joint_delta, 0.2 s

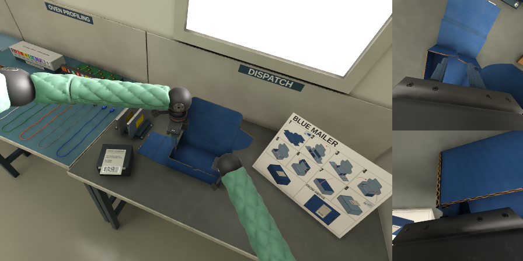R joints 43 34 -64 92 32 -65 44, 854 -132 26, 49 10 -87, -19 98 0, 9. L joints 59 32 -74 92 64 -89 -15, 802 104 117, 0 0 -100, 95 32 0, 46. Torso joints 897. Base. Camera 321 -195 808, 61 27 -74, 53 -84 13

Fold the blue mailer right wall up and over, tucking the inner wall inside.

R500500501500496495503498 L482509531518489478680490 B500500500
